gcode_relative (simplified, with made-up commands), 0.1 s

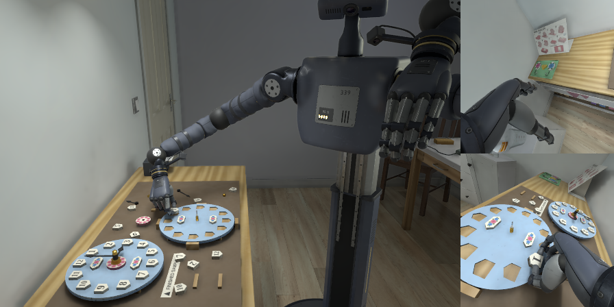R 384 -469 45, -19 22 -96, 77 64 0, 13, tips 17 27 106, 17 66 108, 6 45 62, -10 43 56, -22 41 51. L 475 268 456, 0 0 -100, -100 0 0, 96, tips 15 12 123, 21 -106 124, 4 -106 125, -12 -107 122, -28 -104 102. Base. Camera 1042 403 607, -71 -64 -30, -66 75 -2

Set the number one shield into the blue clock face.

T1 G91 G1 X0.0 Y-0.1 Z-1.1 A0.0 B0.0 C0.5 S0.0
